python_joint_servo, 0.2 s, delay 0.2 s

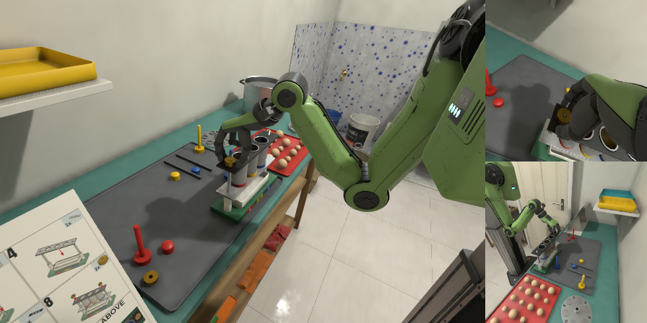R joints 7 4 132 -101 21, 466 -171 195, 5 15 -99, 95 -30 1, 36, tips 14 21 124, 24 72 125, 6 72 125, -10 40 65. Torso joints 800. Base. Camera 296 344 545, 22 -81 -55, -95 -31 7
arm.servo_j([0.127, 0.073, 2.297, -1.758, 0.375])
arm.gripper.move(0.036)
arm.move_thumb(0.014, 0.021, 0.124)
arm.move_index(0.024, 0.072, 0.125)
arm.move_middle(0.006, 0.072, 0.125)
arm.move_ring(-0.010, 0.040, 0.065)
torso.move(0.800)
base.move(0.000, 0.000, 0.000)

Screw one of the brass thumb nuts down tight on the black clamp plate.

arm.servo_j([0.140, 0.051, 2.291, -1.764, 0.127])
arm.move_thumb(0.015, 0.021, 0.124)
arm.move_ring(-0.010, 0.041, 0.065)
